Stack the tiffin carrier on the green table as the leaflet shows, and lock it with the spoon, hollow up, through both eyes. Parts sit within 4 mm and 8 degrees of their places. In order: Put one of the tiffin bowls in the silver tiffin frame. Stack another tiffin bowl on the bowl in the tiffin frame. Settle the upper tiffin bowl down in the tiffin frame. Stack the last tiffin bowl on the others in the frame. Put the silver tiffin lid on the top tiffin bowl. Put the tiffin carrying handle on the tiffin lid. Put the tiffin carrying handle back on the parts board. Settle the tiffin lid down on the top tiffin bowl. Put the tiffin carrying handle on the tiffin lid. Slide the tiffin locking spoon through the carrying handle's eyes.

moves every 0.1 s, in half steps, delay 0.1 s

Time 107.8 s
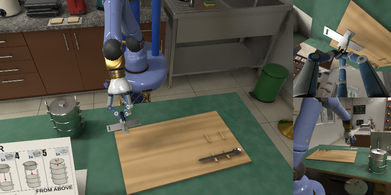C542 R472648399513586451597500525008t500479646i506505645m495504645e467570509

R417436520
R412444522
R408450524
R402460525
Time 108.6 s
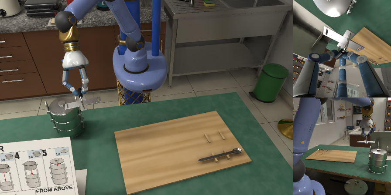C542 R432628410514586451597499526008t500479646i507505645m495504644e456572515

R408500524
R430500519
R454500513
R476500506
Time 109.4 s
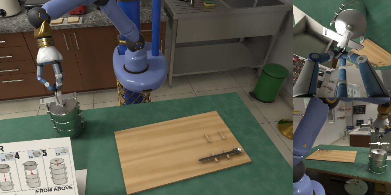C542 R413628416514586451597499526008t500479646i507504646m496504644e449575514

R493514529502508495500
R494514522501506497500
R499512507
R501512502
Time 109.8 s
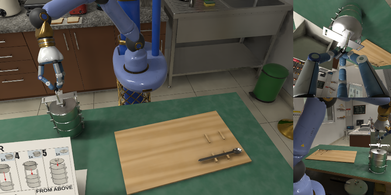C542 R412631420514586451598497522008t500479646i507504646m496504644e450574517

R499512503
R500514500
R500520500
R500520500i488486489m514490489
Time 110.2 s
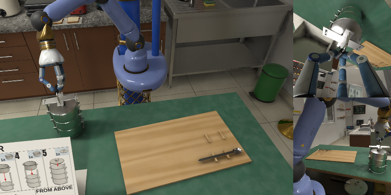C542 R412634420514586451597497522008t500479646i507504646m496504644e449574517

R500518500500502500500
R500510500
R501502502
hold
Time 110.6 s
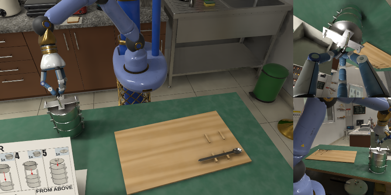C542 R411638420513586451598497521008t500479646i507504646m496504644e449574517

hold
R500500500t499516492i488487490
Rt500508498i497494498m504496498
Rt500484506i521508507m480509508
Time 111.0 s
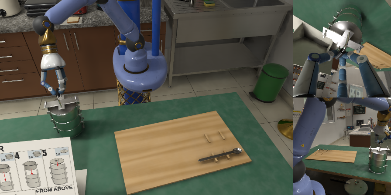C542 R411638420513586451598497521008t500479646i508504646m496504644e449574517

Rt500456505i549527506m449527508
Rt500449502i551530503m438534502
Ri544528496m453527497
Rt500477495i527517493m472516493
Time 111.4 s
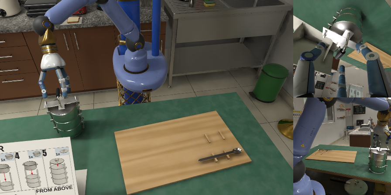C542 R411638420513586451598497521119t500430651i556532652m441534651e449574517

Rt500488496
Rt500491497
Rt500495498
Rt500500499i500501499
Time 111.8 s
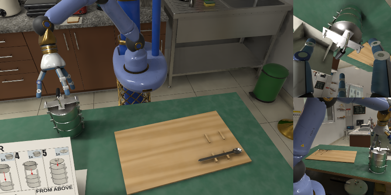C542 R411638420513586451598497521142t500417647i571540647m430540647e449574517

R502484499503506497500t500512500i495498500m505497500
R506458498505518491500t500513500i490495500m510495500
R510442498507526486500t500512500i490494500
R516438497508530483500t500507499i491495499m508495499
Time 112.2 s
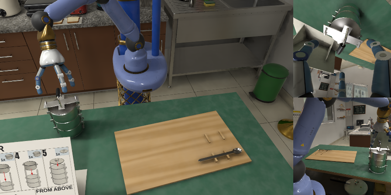C542 R413630420513587452599490509126t500430647i562536647m438536648e451574516

R520446496511532485500t500506500i491495499m508495499
R531460496509532485500t500504500i491495500m509495500
R539478494509534485500t500505500i490494500m510495500
R544490492509534485500t500506500i489494500m510494500
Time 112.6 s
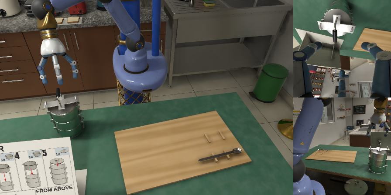C542 R419621419511589455596479483106t500437647i551530647m448530647e456572515

R548500490507534486500t500507500i490494500m509494500
R553506492507534486500t500508500i490494500m510494500
R555508492507534486500t500508500i490494495m510494497
R555510492507534486500t500508500i490494492m510494494
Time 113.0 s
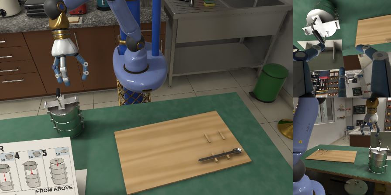C542 R430622417509590457586471457082t500446647i539523646m460523646e463569515

R555510492507534486500t500508500i490494488m510494489
R555508492507532486500t500509498i496497494m510494488
R555510492507532486500t500511493i496498494m504498494
R553510491507534486500t500512490i497498497m503498496
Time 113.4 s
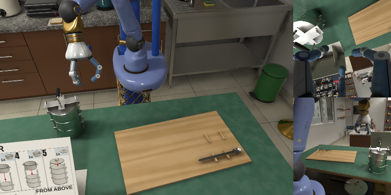C542 R442624415508591459568465436057t500457644i530517636m472516634e468568515

R553510492507534486500t500512489i499500499m500501500
R553512492507534486500t500508498i495497498m506497497
R555514492507534486500t500498501i499499499m501500499
R555516492507534486500t500499498
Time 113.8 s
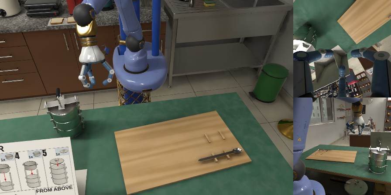C542 R454627413507592462545463419045t500468638i526515633m475515632e472567515

R554516490508536488500t500502496i499500499m500500499
R554518490508536488500t500505498i494497497m506496497
R553520492506536489500t500499500i501501500m499500500
R553520492507534491500t500500499i500499500m500500501
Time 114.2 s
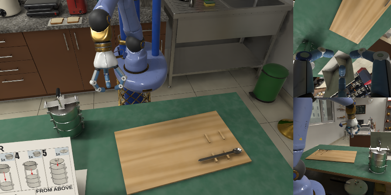C542 R466631411506593465517464408041t500469635i523514631m477513631e475567513

R553520492507534491500t500500498i504502502m496502502
R554524490507536491500t500501498i502501501
R555526492507536491500
R553528492507536491500
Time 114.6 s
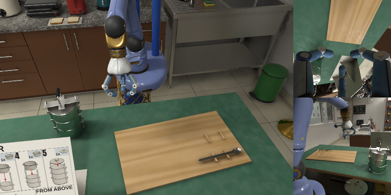C542 R478636409503595469490469405046t500469633i527515633m473515633e478568509

R553528492508536492500
R553530492508536492500
R553530491506536493500
R553532491506536493500
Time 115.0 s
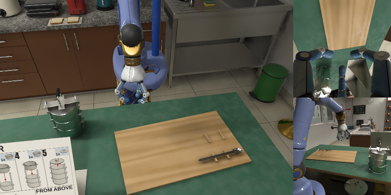C542 R490643407500596473462475411046t500469633i527515633m473515633e481570503

R553534492508536494500
R553536491508536494500e513518464
R553538491507536495500
R553538491507536495500
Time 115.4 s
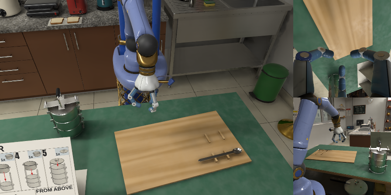C542 R501651405498598479438482424046t500469633i527515633m473515633e485574496

R553538492507536495500
R553538491508536494500
R553538491509536496500
R551540491507536497500
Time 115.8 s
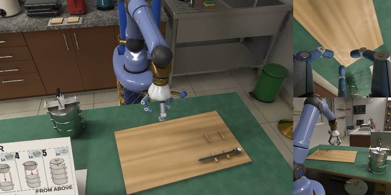C542 R513660403496599486419489443046t500469633i527515633m473515633e492580487

R551540493507536495500
R551538491507536495500
R553538491507536495500
R553540491508536494500
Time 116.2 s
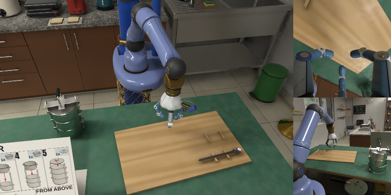C542 R525669401497600493406495467046t500469633i527515633m473515633e499588479

R551540491509536496500
R549540492507536497500
R541530493505528496500
R524518496503516497500
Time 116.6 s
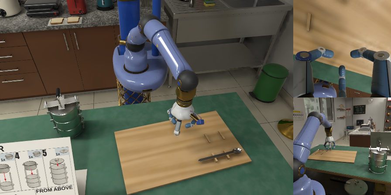C542 R535677399499600500400499492046t500469633i527515633m473515633e506597473

R510508498501508497500
R504502498
hold
hold
hold
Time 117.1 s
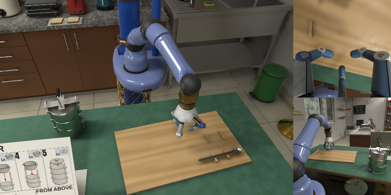C542 R537678399500600500400500496046t500469633i527515633m473515633e507598472

B502504500
B507513500
B514525500
B520537500
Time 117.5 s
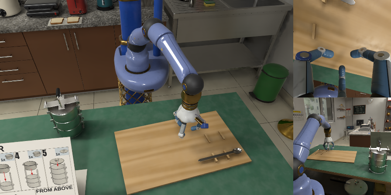C542 R543678397500600500400500496046t500469633i527515633m473515633e513598470

B524545500
B526550500
B527551501
B527550500
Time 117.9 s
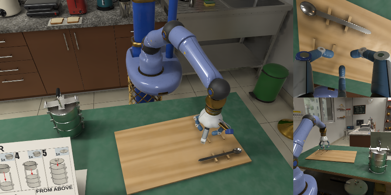C542 R566678390500600500400500496046t500469633i527515633m473515633e536598463

B523544500
B518535500
B513523500
B506510500
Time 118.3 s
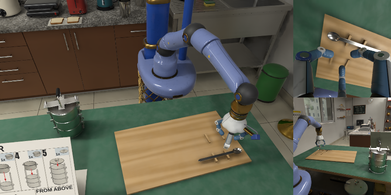C542 R583678384500600500400500496046t500469633i527515633m473515633e552598458

hold
R497498503
hold
hold
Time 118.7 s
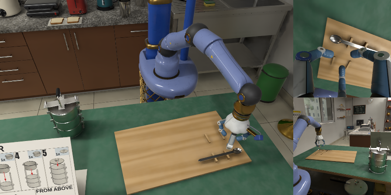C542 R583678384500600500400500496046t500469633i527515633m473515633e553598458

hold
R516514491
R534530483500502500500
R540542481
